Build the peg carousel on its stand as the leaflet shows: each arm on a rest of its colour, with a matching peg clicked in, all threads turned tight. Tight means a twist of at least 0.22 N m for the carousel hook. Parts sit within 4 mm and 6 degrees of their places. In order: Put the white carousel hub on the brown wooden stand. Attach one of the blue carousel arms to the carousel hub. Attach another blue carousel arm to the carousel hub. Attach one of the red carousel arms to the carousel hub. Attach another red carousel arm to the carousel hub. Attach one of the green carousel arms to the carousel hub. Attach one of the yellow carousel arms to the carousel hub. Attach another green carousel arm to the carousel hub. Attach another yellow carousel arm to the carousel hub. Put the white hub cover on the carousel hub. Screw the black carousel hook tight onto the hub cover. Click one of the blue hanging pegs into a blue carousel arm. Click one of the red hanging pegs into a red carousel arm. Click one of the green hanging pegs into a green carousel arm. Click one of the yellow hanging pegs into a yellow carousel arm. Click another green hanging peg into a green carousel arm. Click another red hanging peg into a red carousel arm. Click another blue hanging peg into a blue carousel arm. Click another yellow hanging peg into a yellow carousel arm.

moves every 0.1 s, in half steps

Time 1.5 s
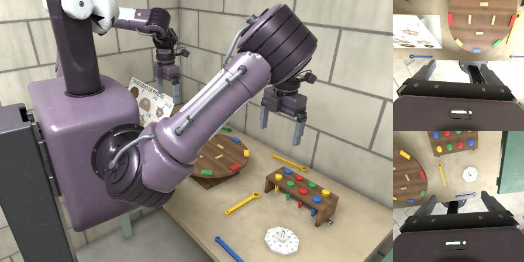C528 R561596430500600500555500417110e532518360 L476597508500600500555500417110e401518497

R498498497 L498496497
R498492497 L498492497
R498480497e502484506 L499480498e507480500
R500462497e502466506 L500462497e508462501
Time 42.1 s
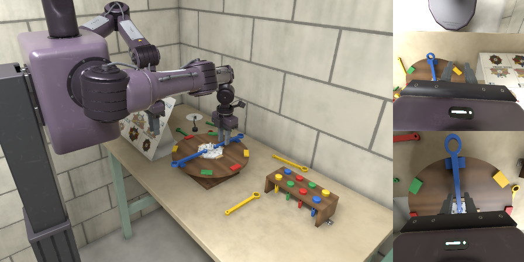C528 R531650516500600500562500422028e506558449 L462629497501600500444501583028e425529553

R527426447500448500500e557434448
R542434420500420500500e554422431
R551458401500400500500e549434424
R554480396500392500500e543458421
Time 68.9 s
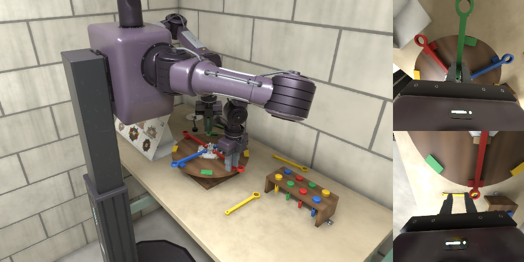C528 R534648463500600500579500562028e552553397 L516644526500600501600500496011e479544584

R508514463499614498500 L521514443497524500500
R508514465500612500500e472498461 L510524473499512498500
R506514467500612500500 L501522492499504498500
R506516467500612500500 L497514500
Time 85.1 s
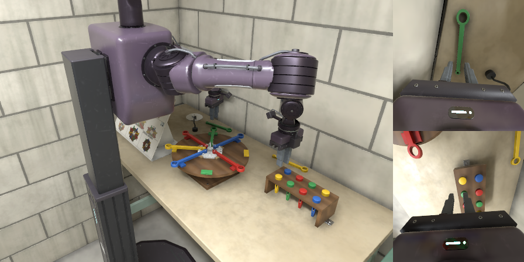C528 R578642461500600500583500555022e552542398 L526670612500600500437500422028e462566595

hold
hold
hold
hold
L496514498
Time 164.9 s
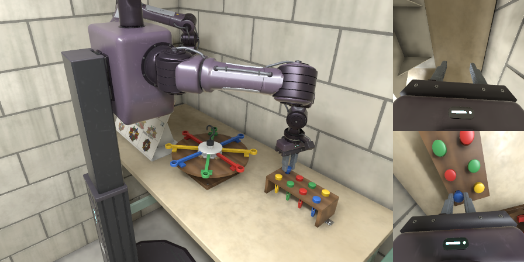C528 R589656475500600500408500461023e560552415 L495617610500600500583500555057e423524601

R497410500498502501500
R491410509498508501500e499464498
R482424523498518501500e502458513
R465442551500540500500e508460539
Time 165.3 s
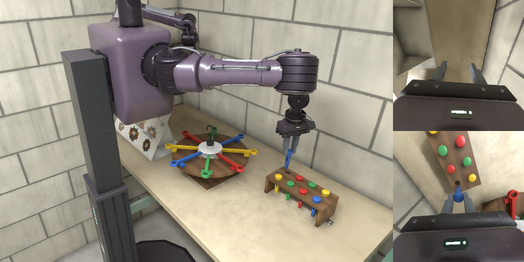C528 R587638478500600500405500468023e560544413 L494616610500600500583500555057e423524601

R448456576500560500500e511466558
R437468591500572500500e512464580
R433476596500576500500e510476588
R433482596500578500500e506480591
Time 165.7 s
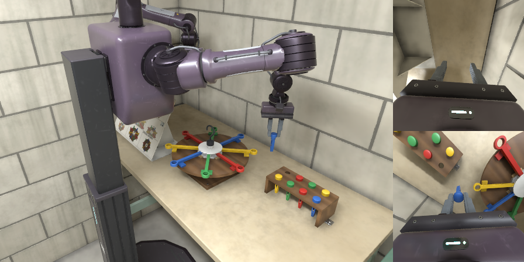C528 R575631497500600500402500518023e562537428 L494616610500600500583500555057e423524601

R432488594500578500500e501486595
R435488595500578500500e494486599
R433492593500578500500e490498597
R439494587502574499500e484500592
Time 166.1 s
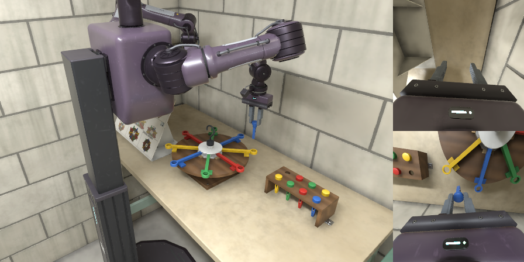C528 R560629518500600499429501570023e561534449 L494616610500600500583500555057e423524601

R445500578502566499500e480500583
R460506555502548499500e483508563
R474512533501530502500e490516539
R489510512501516502500
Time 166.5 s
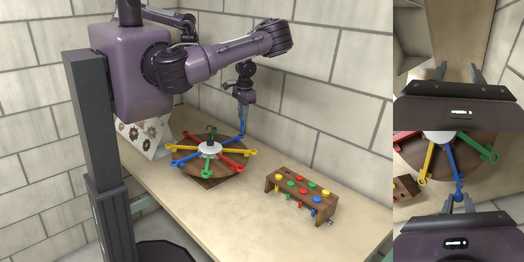C528 R551631532500600499459501591023e557535462 L494617610500600500583500555057e423524601

R497506500
R499502496
R498500497
hold
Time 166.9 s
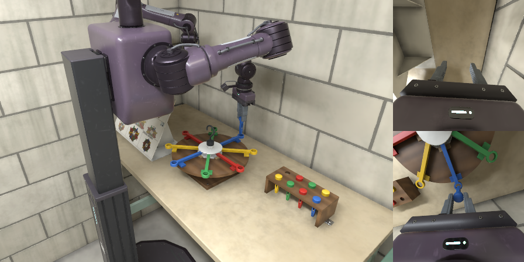C528 R551632532500600500462500592023e557536463 L494616610500600500584500555057e423524601

R499498498
hold
hold
hold
hold
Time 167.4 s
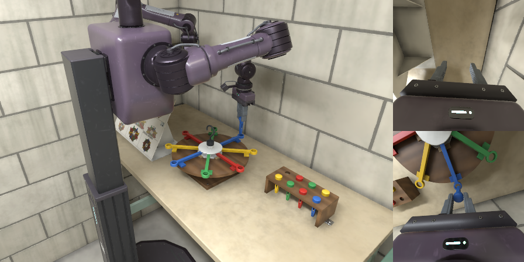C528 R551633532500600500461500592023e557536463 L494617610500600500583500555057e423524601

R499496496
R498496494
hold
R499498496
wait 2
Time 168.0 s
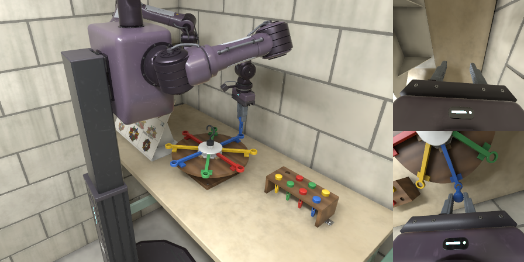C528 R551633532500600500461500592023e557536463 L494617610500600500583500555057e423524601

hold
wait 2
R500508497502496499500
R502518496
R501530494
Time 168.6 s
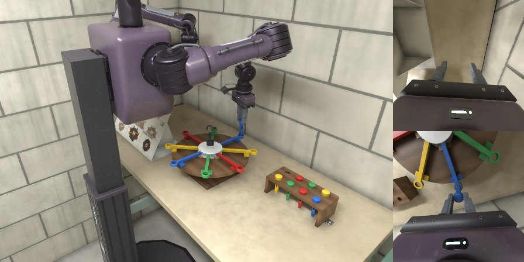C528 R551636532500600500460500592023e558537463 L494617610500600500583500555057e423524601

R499540496500498500500
R498554497
R499558498
R500548497
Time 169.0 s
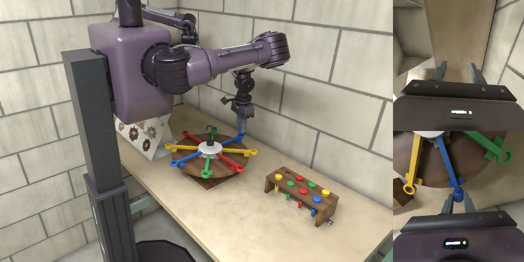C528 R551648531500600500459500591023e558544465 L494617610500600500583500555057e423524601

R500534497
R498526497
R499520496
R499520496
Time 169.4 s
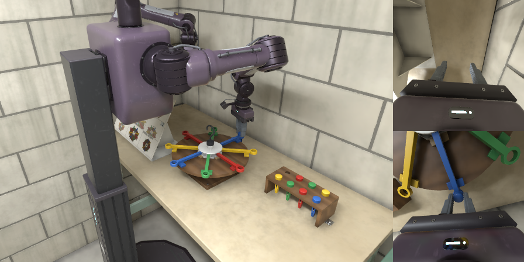C528 R551651531501600500459500591023e557547466 L494616610500600500583500555057e423524601

hold
R499510496
R499498496
R499490498
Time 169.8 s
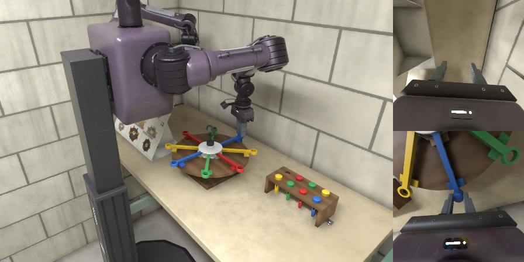C528 R551651531500600500459500591023e558547466 L494617610500600500583500555057e424524601

R497482500
hold
hold
hold
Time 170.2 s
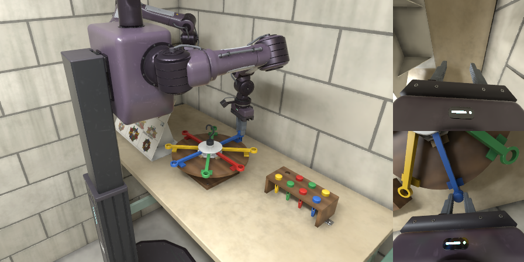C528 R551649532500600500459500591023e558546466 L494616610500600500583500555057e423524601

hold
R499502498
R499508498500500500516
R500506497
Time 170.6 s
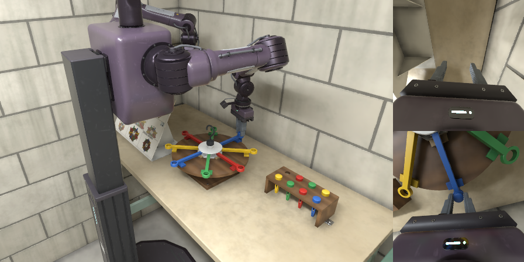C528 R551651532500600500459500591023e557547466 L494617610500600500583500555057e423524601

hold
hold
hold
hold
R500494497
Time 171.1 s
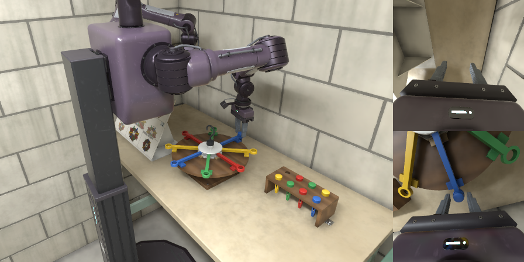C528 R551651532500600500459500591039e557547466 L494617610500600500583500555057e423524601

R499476496502502499500
R503458490502504499500
R519454467500518500500e510474469
R538462439498532501500e517478444
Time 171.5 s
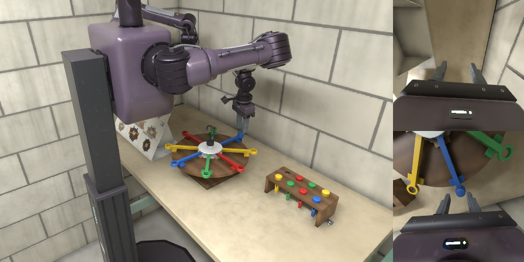C528 R553644529501600500465500594039e559543462 L494617610500600500583500555057e423524601

R553480416501544502500e521492422
R563494405501552502500
R566506400500556500500
R565512401500556500500
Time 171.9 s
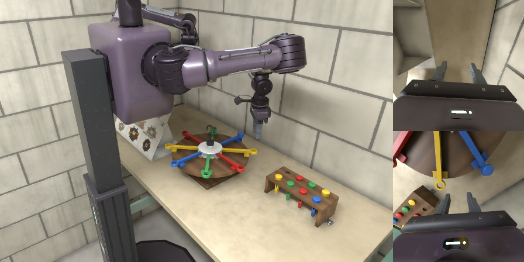C528 R566642510500600501502499600039e563542442 L494616610500600500584500555057e423524601

R563514402498554501500
R564512404500554500500
R564514404500554500500e492508430
R563516402500554500500
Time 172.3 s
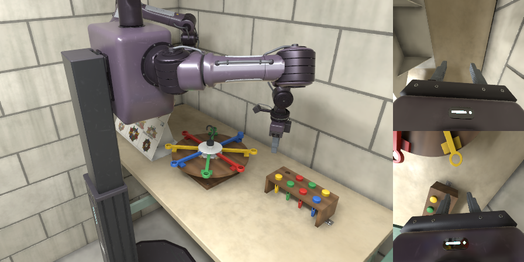C528 R581646489500600501542499591039e562545423 L494617610500600500583500555057e423524601

R564518404499554498500
R562520408499552498500
R551522420500544500500
R540526438500534500500
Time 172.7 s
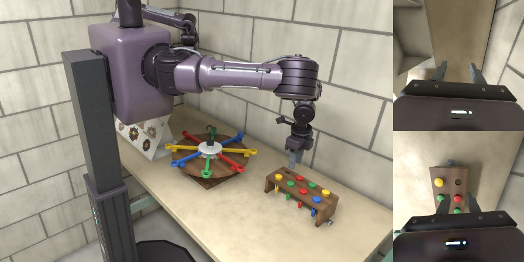C528 R594651469500600500573500568039e559549412 L494616610500600500583500555057e423524601

R522534465500520500500
R506540488e507514517
R500534500e509508523
R498522501499500498460e505508518
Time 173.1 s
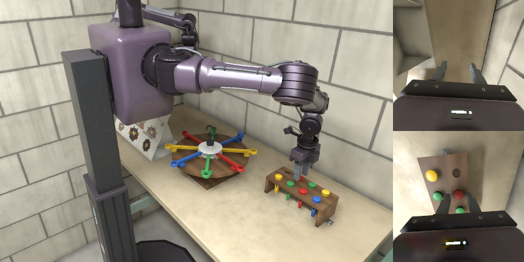C528 R597659465500600500579500561039e560551412 L494616610500600500583500555057e423524601

R497510500
R496502498
hold
hold
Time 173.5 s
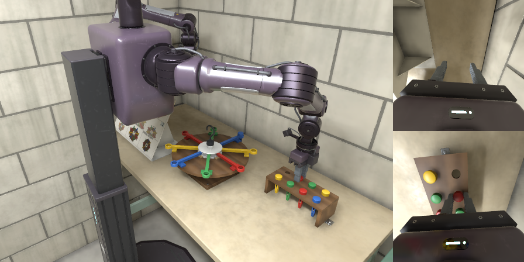C528 R597661465500600500579500561024e560552413 L494616610500600500583500555057e423524601

hold
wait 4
R498498501
hold
hold
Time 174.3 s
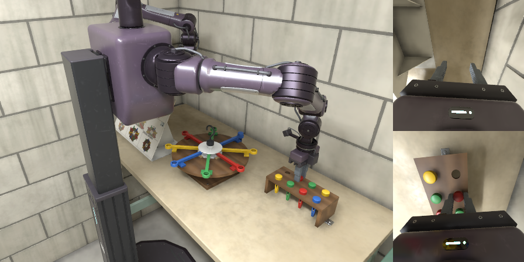C528 R597661465500600500579500561024e560552413 L494616610500600500583500555057e423524601

R497498500
hold
R497494500
R497472500
R497446500
R497418500
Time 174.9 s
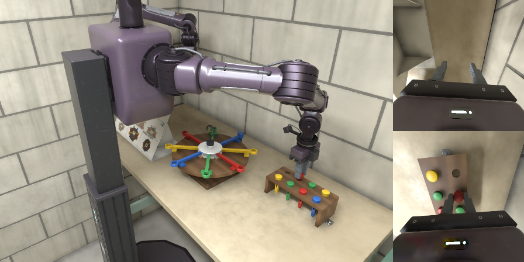C528 R597656465500600500579500561024e559550411 L495616610500600500583500555057e423524601

R494404499
R482410510
R463426524
R435446543e502478510
